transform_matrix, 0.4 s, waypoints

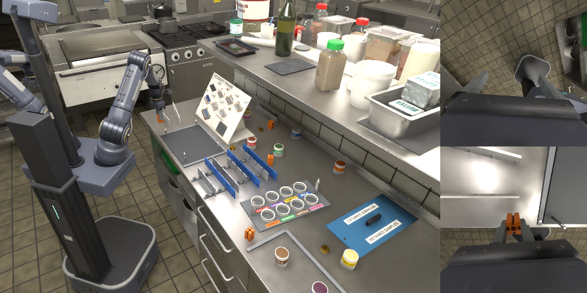R 516 -175 83, 0 0 -100, -61 -79 0, 27. L 259 402 254, 1 0 -100, 29 -96 0, 110. Base. Camera -884 -1006 1009, 77 24 -59, 30 -95 0
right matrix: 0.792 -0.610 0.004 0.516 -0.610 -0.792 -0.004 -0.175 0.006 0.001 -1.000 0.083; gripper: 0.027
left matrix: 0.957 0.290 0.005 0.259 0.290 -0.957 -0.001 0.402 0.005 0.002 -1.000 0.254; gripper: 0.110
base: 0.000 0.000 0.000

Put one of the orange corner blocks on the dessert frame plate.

right matrix: 0.767 -0.642 0.005 0.483 -0.642 -0.767 0.001 -0.210 0.003 -0.003 -1.000 0.129; gripper: 0.019
